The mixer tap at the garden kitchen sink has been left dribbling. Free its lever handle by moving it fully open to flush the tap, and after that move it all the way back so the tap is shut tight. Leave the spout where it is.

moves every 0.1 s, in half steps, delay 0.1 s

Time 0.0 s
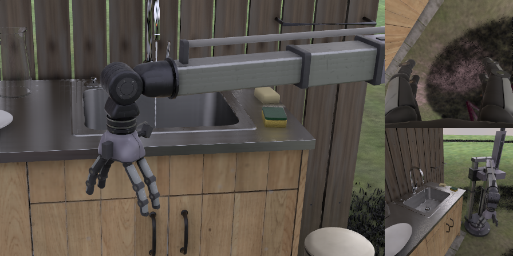C522 R470659545500600500582500443126t518426647i518574647m482574647r482426647e493598555

hold
R500494500
R500480500e500480500
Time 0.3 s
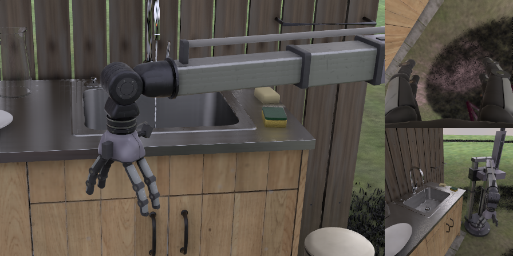C522 R470659545500600500582500443126t518426647i518574647m482574647r482426647e493598555

R500464500e500466500
R500452500e500456500
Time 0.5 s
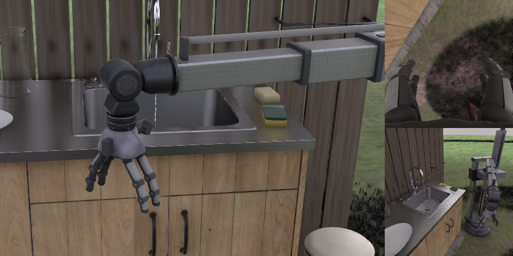C522 R470657545500600500582500443126t518426647i518574647m482574647r482426647e493596555

R500450500e500454500
R500458500e500458500
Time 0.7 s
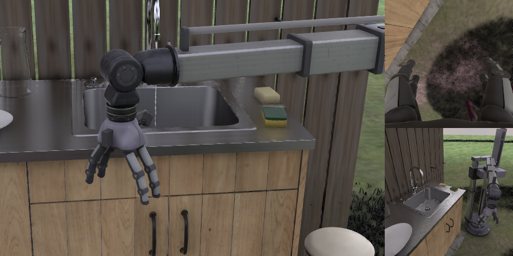C522 R470651545500600500582500443126t518426647i518574647m482574647r482426647e493591555

R500476500e500476500
hold
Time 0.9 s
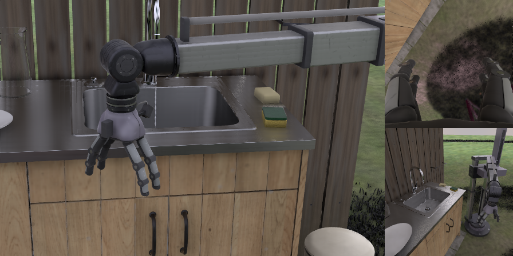C522 R470647545500600500582500443126t518426647i518574647m482574647r482426647e493586555

hold
hold
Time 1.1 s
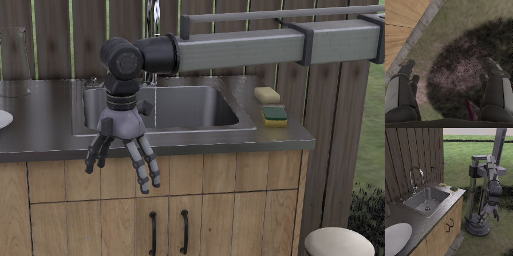C522 R470647545500600500582500443126t518426647i518574647m482574647r482426647e493586555

hold
R506500517500500502500t500503500i500497500m500497500r500503500
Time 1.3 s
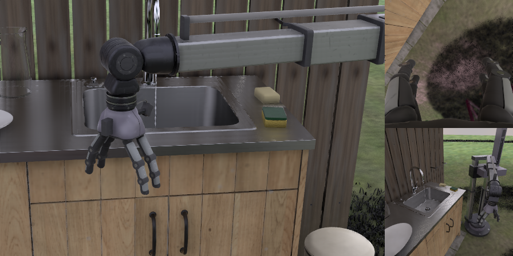C522 R470647545500600500582500443126t518426647i518574647m482574647r482426647e493586555

R512500537498502504500t500509500i500491500m500491500r500509500
R520500562495504506500t500512500i500488500m500488500r500512500
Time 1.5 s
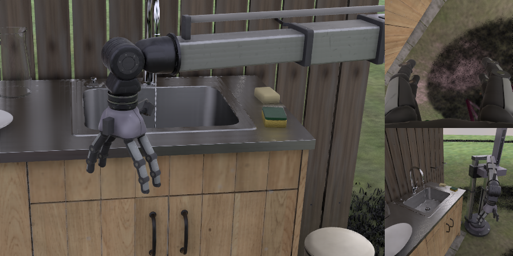C522 R471647547499600500582501443126t518428647i518571647m482571647r482429647e494586556

R524498581493504507500t500510500i500489500m500489500r500511500
R529498593493506509500t500507500i500489500m500489500r500510500
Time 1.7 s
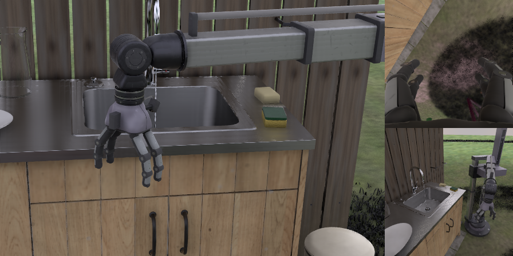C522 R473647555497600498581501442110t518437647i518563647m482563647r482437647e497586563

R532498602493508511500t500505500i500489500m500489500r500511500
R534496606492508515500t500505500i500489500m500489500r500511500
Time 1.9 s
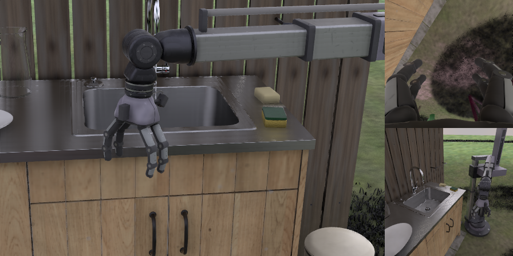C522 R476647568492599494579503439097t518442647i518555647m482555647r482445647e505586579

R534494606492508515500t500506500i500489500m500489500r500511500
R534494606492510515500t500507500i500489500m500489500r500511500
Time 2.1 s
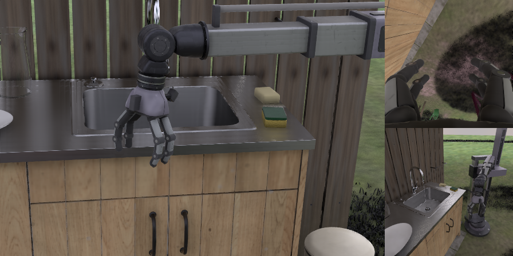C522 R479646577487599492578505438089t518445647i518550647m482550647r482450647e509586585

R532494608492510515500t500508500i500489500m500489500r500511500
R532492608494510516500t500509500i500489500m500489500r500511500
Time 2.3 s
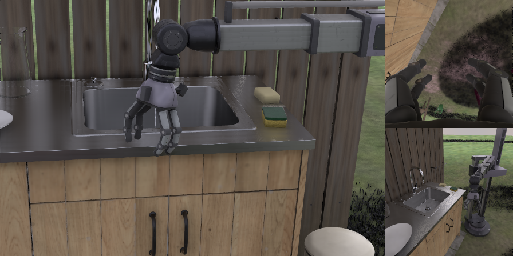C522 R482646588481598489575507434078t518449647i518543647m482543647r482457647e516585597

R530492605494510516500t500509500i500489500m500489500r500512500
R530492603497510514500t500509500i500495500m500495500r500505500
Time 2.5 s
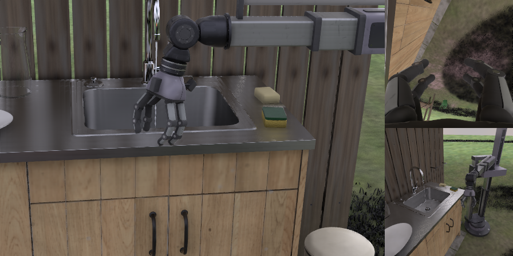C522 R485644603474596487571510431062t518456647i518535647m482535647r482465647e526585614

R532494608499510512500t500509500i500495500m500495500r500505500
R530494605499510508500t500507499i500498499m500498499r500502499
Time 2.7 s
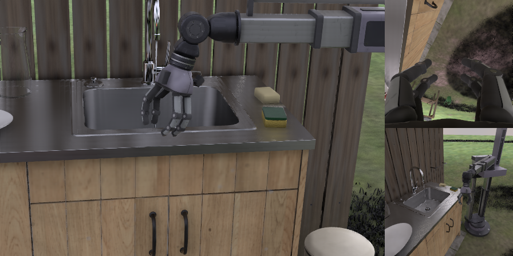C522 R488644612470595487569512429056t518461647i518533647m482533647r482467647e529586619

R528496603501510506500t500508498i500484496m500484496r500516496
R528498607502512502500t500502500i500499500m500499500r500501500
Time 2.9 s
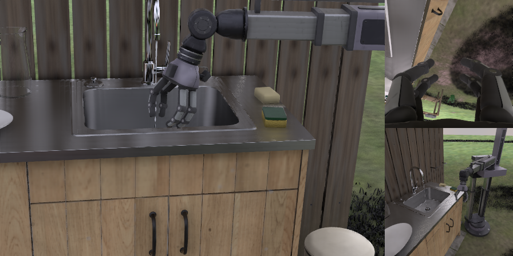C522 R490643623467594488566513426049t518465646i518530647m482530647r482470647e535586629

R526500605502510500500t500504500i500496500m500496500r500504500
R526500607504510500500t500502501i500506502m500506502r500494502
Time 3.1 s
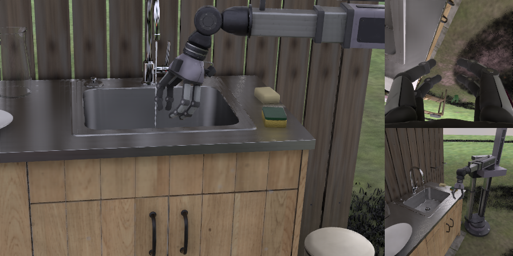C522 R493643635466593489563514423042t518468646i518525646m482525646r482475646e538586638

R526500607504512500500
R526500605504512500500i500504500m500504500r500496500
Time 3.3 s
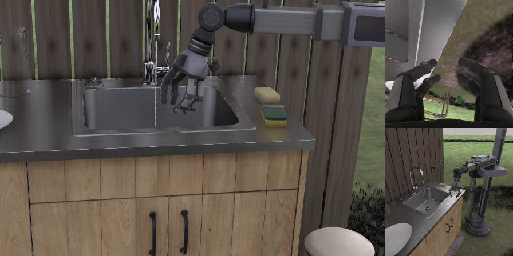C522 R496643646465593492560515422041t518470647i518527647m482527647r482473647e541586647

R526500607504512500500
R524500605504510500500
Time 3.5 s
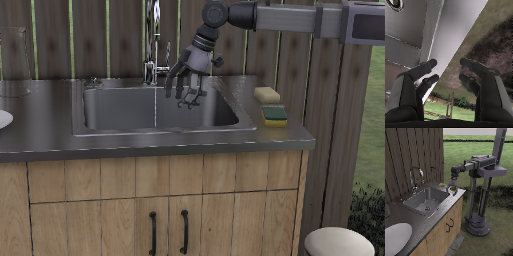C522 R499643661465593495555517418044t518470647i518530647m482530647r482470647e545586660

R524500607502510500500
R522500607502512500500
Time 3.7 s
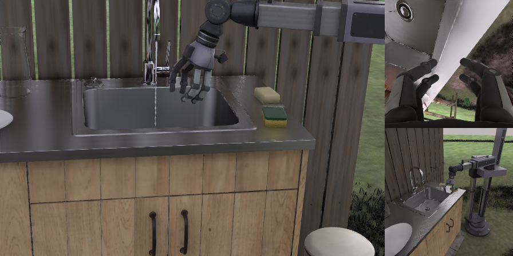C522 R500643670464593496553517417044t518470647i518530646m482530646r482470646e546586664

R520500606502512500500
R519498608502512502500
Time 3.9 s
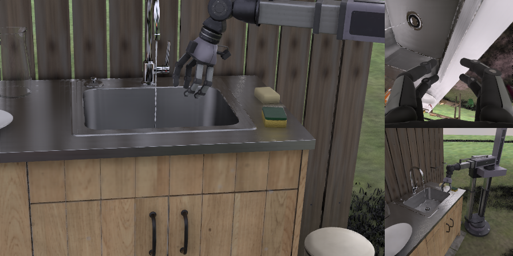C522 R502643682464593498549517415044t518470647i518530646m482530646r482470646e548586673

R520498606502512502500
R519498608502512502500
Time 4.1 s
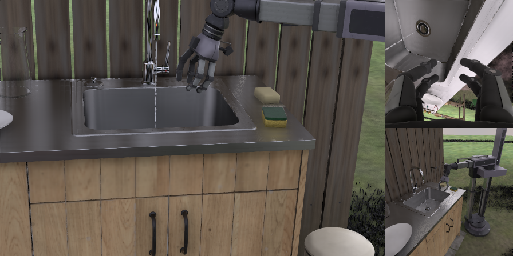C522 R504643693463593500546518413044t518470647i518530646m482530646r482470646e550586682

R517498608502512502500
R515496610502512504500
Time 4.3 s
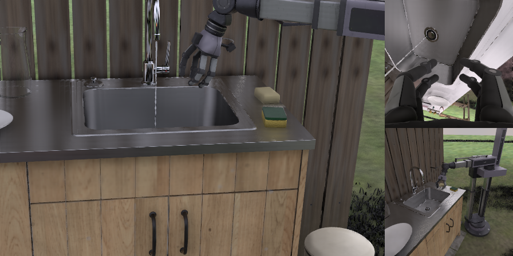C522 R506643705462593502542519411044t518470647i518530646m482530646r482470646e551586691

R513496610502510504500
R511496608502510504500
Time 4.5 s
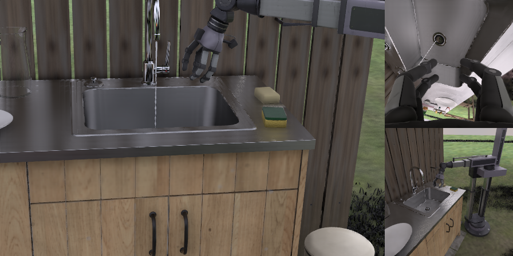C522 R507642717461592503538519409044t518470647i518530646m482530646r482470646e553586701

R511496610502512504500
R509496611502512504500
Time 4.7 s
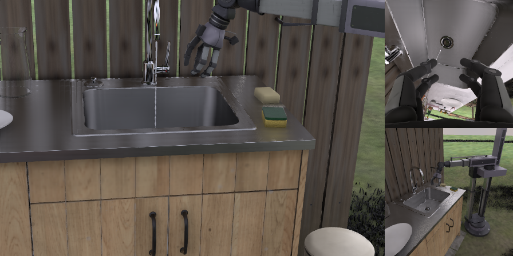C522 R508642729459591505534520408044t518470647i518530646m482530646r482470646e554586710

R505496611502510502500
R501496611502510502500
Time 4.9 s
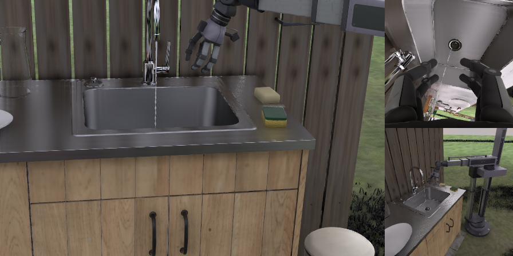C522 R508641741458591507530521407044t518470647i518530646m482530646r482470646e555586720

R499498608502508504500
R496498606502508504500
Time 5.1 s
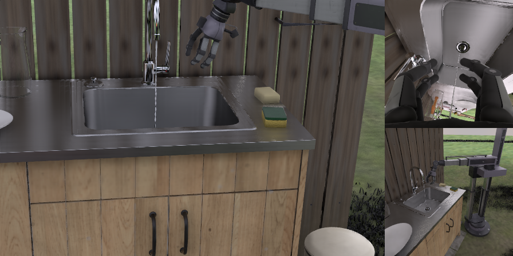C522 R508641753458590509526521406044t518470647i518530646m482530646r482470646e554585730

R489498607502508504500
R484496597500508502500
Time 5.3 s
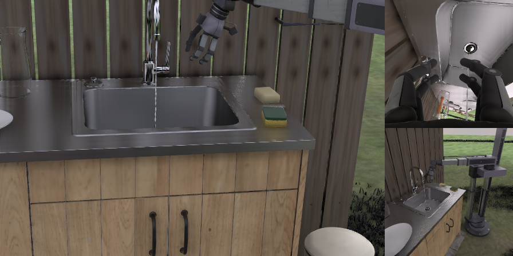C522 R507641764457589510523522405044t518470647i518530646m482530646r482470646e553586740

R482498585500506502500
R481498566502504502500
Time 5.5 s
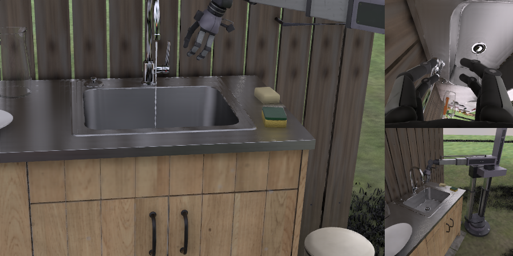C522 R505640777456589511520522405044t518470647i518530646m482530646r482470646e550586753

R481498552502504500500
R486498537
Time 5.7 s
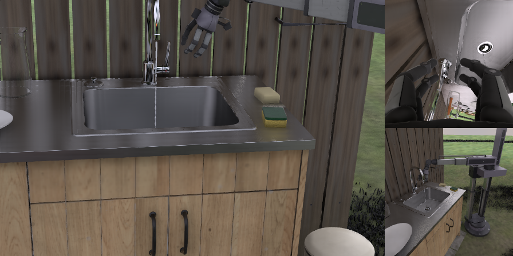C522 R503640781456589512519523405044t518470647i518530646m482530646r482470646e549586756

R490500523
R495500510
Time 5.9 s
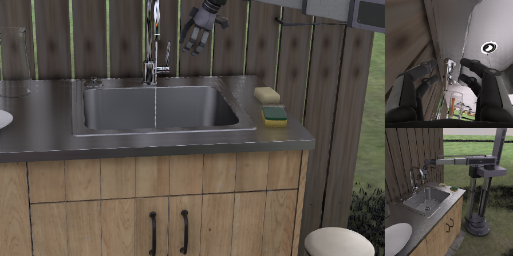C522 R501640785456589512519523404044t518470647i518530646m482530646r482470646e547585760

hold
hold
